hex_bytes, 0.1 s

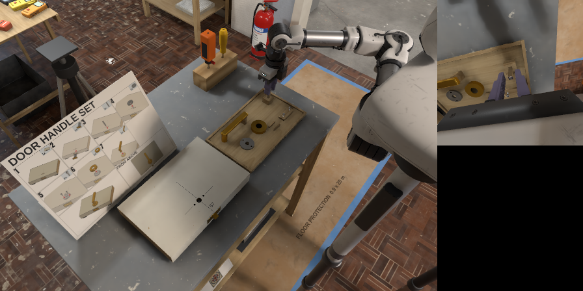R 189 851 881, 0 100 0, 66 0 75, 22. Base. Camera 926, 0 81 59, 100 0 0

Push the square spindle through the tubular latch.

805804813800800800CCB800800800
